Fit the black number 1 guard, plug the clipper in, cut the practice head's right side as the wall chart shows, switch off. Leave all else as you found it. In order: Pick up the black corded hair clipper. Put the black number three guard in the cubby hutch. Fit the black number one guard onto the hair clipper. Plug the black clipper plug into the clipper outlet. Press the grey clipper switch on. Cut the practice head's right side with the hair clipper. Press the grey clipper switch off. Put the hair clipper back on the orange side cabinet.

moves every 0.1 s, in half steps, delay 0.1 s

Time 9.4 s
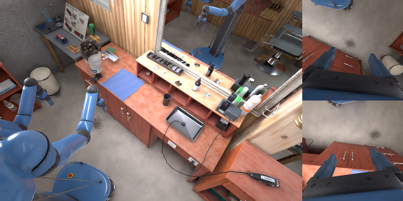C556 R418782415500600500408500539094e413734336 L315782426500600500408500539094e312746350

hold
E490502
E465508
E432515
E404521
E391523
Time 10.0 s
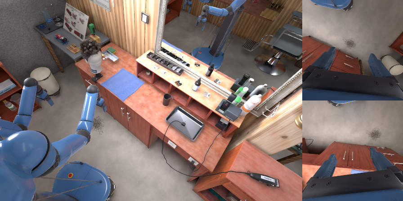C556 R418782415500600500408500539094e413734336 L315782426500600500408500539094e312746350

E398522
E424517
hold
hold
hold
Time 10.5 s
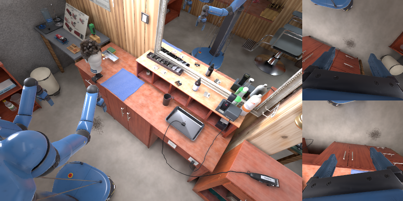C556 R418782415500600500408500539094e413734336 L315782426500600500408500539094e312746350

hold
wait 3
B501499500
B503495499
B506490497
B509484495
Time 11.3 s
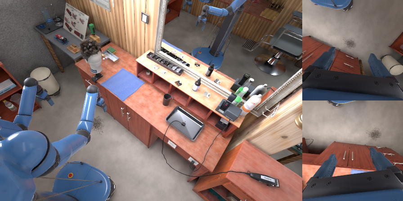C556 R419782415500600500408500539094e416734336 L316782426500600500408500539094e315746350

B512478494
B516472493
B519467491
B521463489
B523459488
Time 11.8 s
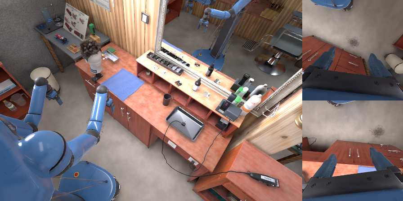C556 R437782415500600500409500542094e430734336 L334782429500600500409500542094e329746352

B526455488
B529451487
B530447485
B531444484
B533442484
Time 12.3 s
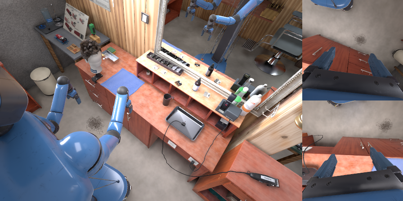C556 R476782413500600500412500547094e470734334 L374782433500600500412500547094e370746357

B534441484
B534439483
B535438483
B535437483
B535438482
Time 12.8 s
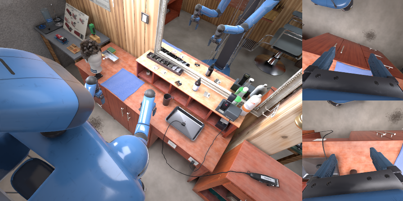C556 R523782409500600500415500552094e511734331 L422782435500600500415500552094e413746360

B535438482
B534440483
B533441484
B532444485
B531446485
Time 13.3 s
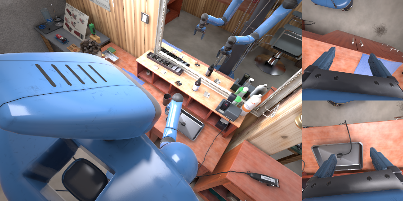C556 R569782401500600500418500558094e551734324 L470782434500600500418500558094e455746359

B528450486
B526454487
B524458488
B522462489
B519467491
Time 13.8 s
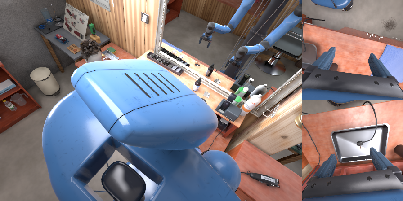C556 R601782394500600500421500561094e576734318 L504782431500600500421500561094e482746358

B516472492
B513477494
B510482495
B507488497
B504494498
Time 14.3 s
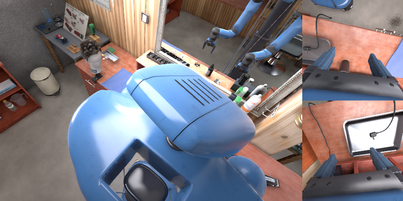C556 R622782388500600500423500564094e595734313 L526782428500600500423500564094e502746355

hold
hold
hold
hold
hold
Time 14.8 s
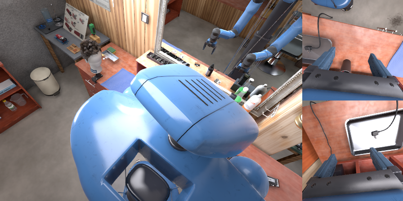C556 R622782388500600500423500564094e595734313 L526782428500600500423500564094e502746356

hold
R527504478499510502486 L514496501505506491472
R553506455496522502500 L529492502511512480500
R571508436493530502500 L547484499518516471500
R584508423493534502500 L562472496521522463500
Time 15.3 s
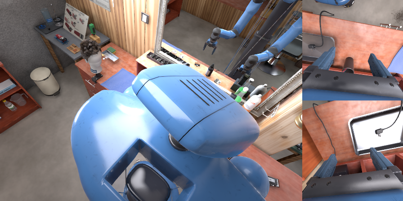C556 R630783382499600498430501572094e599735310 L531781429510599505427504568087e501747352

R591510417494536501500 L580454486522530453500
R591510417494538501500 L590440474521536448500
R591508417494536501500 L591430460514542450500
R590506418496534499500 L585424447508548455500
R586504417496534499500 L581422439502554458500
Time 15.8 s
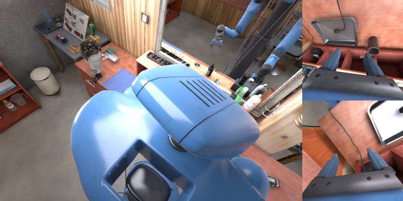C556 R655785359496600494459504591080e608737301 L553766421554584510458516589066e499748346

R585502415496534499500 L577422436499560463500
R587500413497532500500 L574424436499562463500
R585500412497532500500 L574424439500560462500
R580498408497530500500 L576422443502558458500
R577494406497528500500 L578420447502554456500
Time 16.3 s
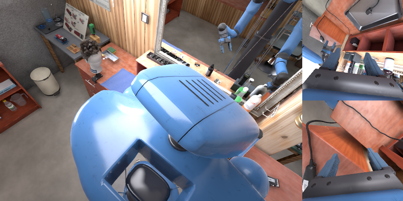C556 R676786338493600493486506599080e616736294 L572747406575562478511521597066e502747353

R576492407498528499500 L579418448500552454500
R576492407500528497500 L577418448499548453500
R576492407502526497500 L564426451495542458500
R579490407504524495500 L550436456495536465500
R578490408503524492500 L535452466495528473500
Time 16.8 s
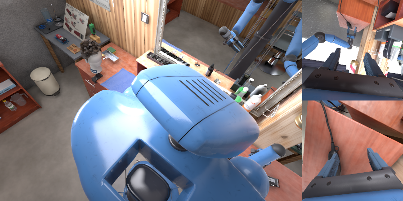C556 R699784310492600496515505599080e630731284 L594724391575527440562504578066e514742365

R572490412503522490500 L521468476496518482500
R560490428503518490500 L510484487497510490500
R542490447505512491500
R521494473502506494500 L497500500500500500500
R505498494
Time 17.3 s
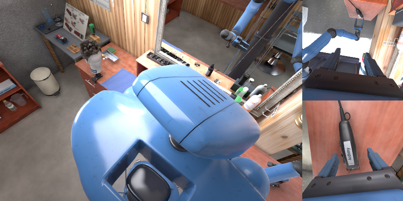C556 R715782290499600501531500595080e637727276 L598718387569518430571497570066e517740367

hold
hold
hold
hold
R495526496
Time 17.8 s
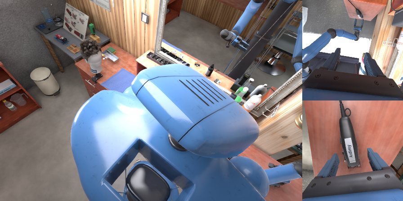C556 R716782290500600500531500595080e637727276 L598718387569518430571497570066e517740367

R492552494
R491558493
R494552495
R497544498
R500534500
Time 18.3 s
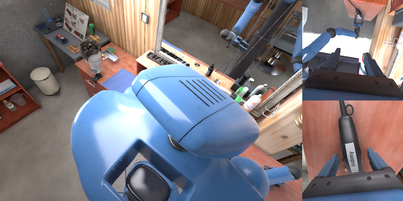C556 R714795289500600500531500595080e636728276 L598718387569518430571497570066e517740367

R500520500
hold
hold
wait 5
R498498499500500500460
R498498499500500500460
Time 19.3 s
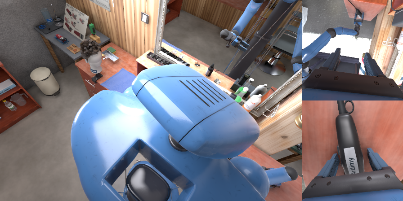C556 R714798289500600500531500595080e636727276 L598718387569518430571497570066e517740367

R500498500500500500460
hold
R500500500500500500460
R500500500500500500460
R500500500500500500490
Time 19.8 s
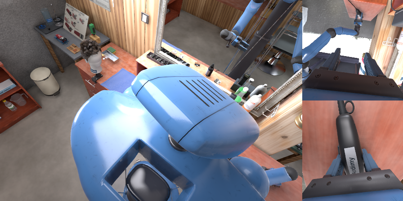C556 R714798289500600500531500595052e636727276 L598718387569518430571497570066e517740367

R500500500500500500490
R500482500500500500490
R499452502
R486436514506490502500
R463446534513470506500
R442464554521454506500
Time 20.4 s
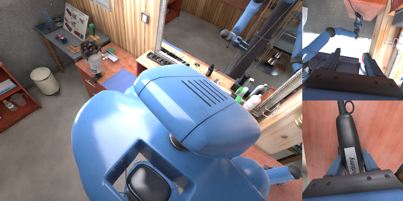C556 R710788292498600505522496598052e633730276 L598718387569518430571497570066e517740367

R429472567528442504500
R422474573533436500500
R419474573535436497500
R417472572538438494500
R419468571541438489500
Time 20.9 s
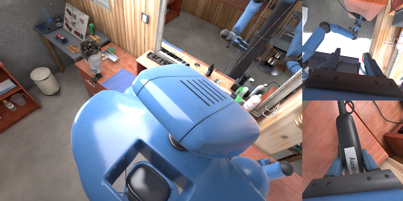C556 R690781311490595531466468588052e619739276 L598718387569518430571497570066e517740367

R417466569544440486500
R413462569544442484500
R411458567545442482500
R408456565545442482500
R403454561546444480500
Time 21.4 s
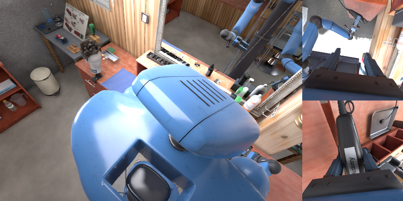C556 R669773328481580556425451544052e607744274 L598718387569518430571497570066e517740367

R401452557548446482500
R401450554549446480500
R399448553549446477500
R398448552549450477500 L506504487502502501500
R397448549550452479500 L517516462502506504500
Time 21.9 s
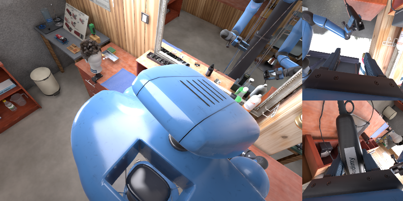C556 R639759345460555573409466475052e592748272 L598719386569519430572497570066e517740367

R404450544550456479500 L528526438502508504500
R416454535548462482500 L535532423503510505500
R432462525540470485500 L535532423502512507500
R452472518529480490500 L526524439502510507500
R470482512518488494500 L515516461502506504500
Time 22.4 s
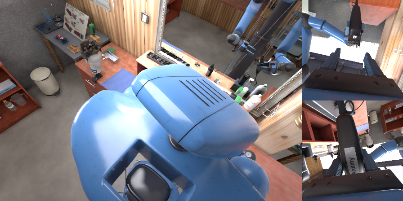C556 R618748353443534575420497440052e585748270 L607726368561524424578500563066e519742359

R488490506
L500502500
L499500502
hold
hold
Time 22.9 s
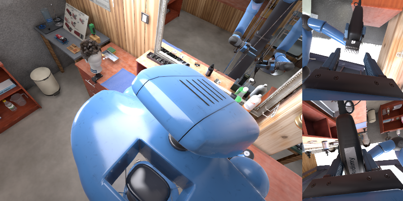C556 R617747354442533574421500438052e585748270 L608727366560524424579500562066e519742359

hold
L498498499
L497498500
hold
hold
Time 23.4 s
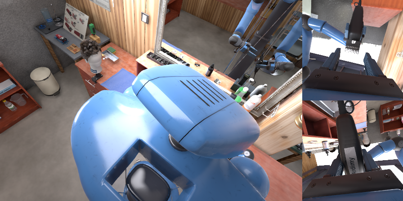C556 R617747354442533574421500438052e585748270 L608727366560524424579500562066e519742359

hold
hold
hold
hold
hold
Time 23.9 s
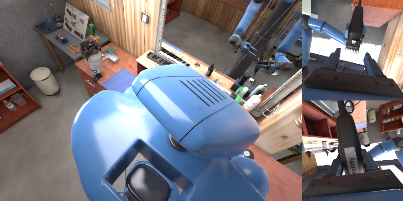C556 R617747354442533574421500438052e585748270 L608727366560524424579500562066e519742359

hold
hold
hold
hold
hold
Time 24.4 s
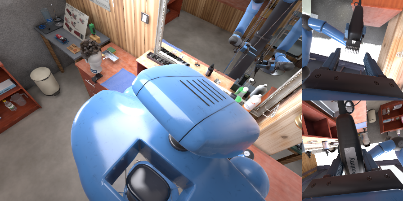C556 R617747354442533574421500438052e585748270 L608727366560524424579500562066e519742359

B499503495
B496509485
B493517470
B490524457
B489530446
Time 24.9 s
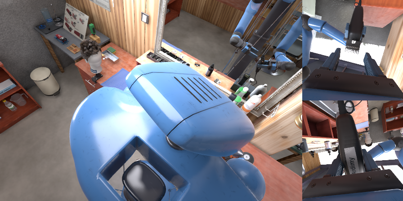C556 R616748348448533579416500445052e577748268 L608727361553524419583501555066e519742361

B487534437
B486538431
B486539428
B486539428
B487538431
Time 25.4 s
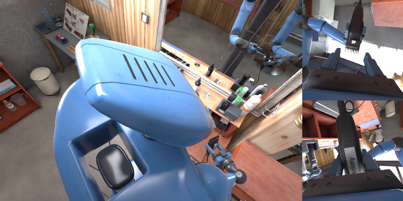C556 R609747331470533590405500469052e550748263 L604727345531524408595500532066e518742368

B487535436
B489530444
B491524455
B493517467
B496510481
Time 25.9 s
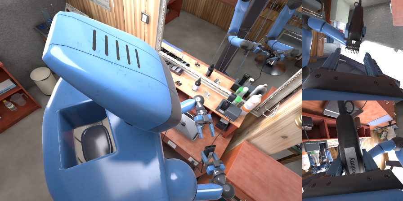C556 R601747321487533594401500487052e533748264 L599727336513524404599500514066e519742373

hold
L502500496
hold
hold
hold
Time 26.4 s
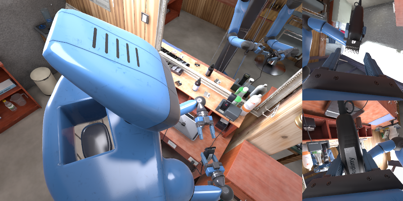C556 R601748319489533594401500489052e530748265 L599727334511524404599500512066e520742374

hold
hold
hold
hold
hold
